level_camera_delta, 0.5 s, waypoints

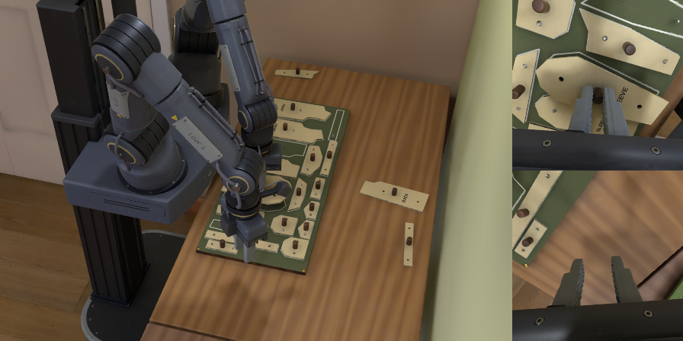R -19 1170 1006, 0 100 0, 50 0 -87, 30. L 8 1234 1260, 0 100 1, -100 0 0, 11. Base. Camera 1294, 0 68 73, 100 0 0

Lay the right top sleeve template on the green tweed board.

R500500501500500500500 L500500502500500500489 B500500500
